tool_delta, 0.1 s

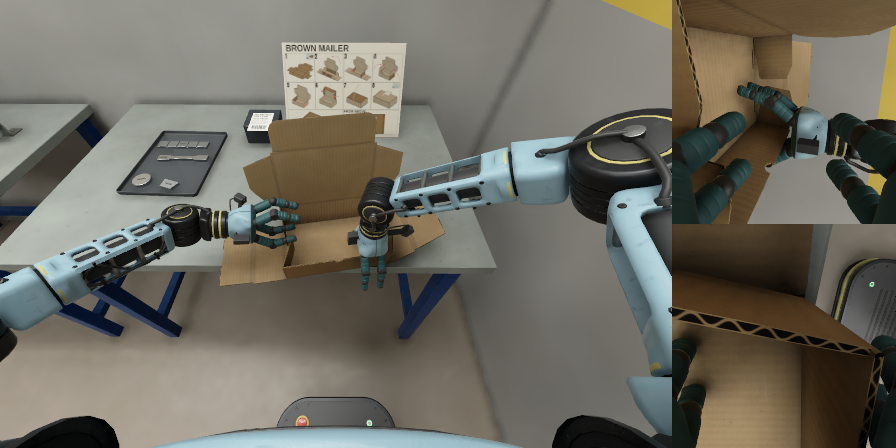R 77 571 332, -1 100 3, 15 3 -99, 112, tips 18 -66 131, 19 66 131, -19 66 132, -19 -66 131. L -102 471 368, 96 23 19, 22 -97 4, 56, tips 19 39 131, 19 -33 131, -19 -32 131, -19 39 131. Base. Head 0 52. Camera 1433, 0 79 62, 100 0 0

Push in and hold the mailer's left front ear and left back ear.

R500502505496500499499t499504501i500500500m500501499r500510503 L502494500500500500517i500483499m500479500r500501500 B500500500
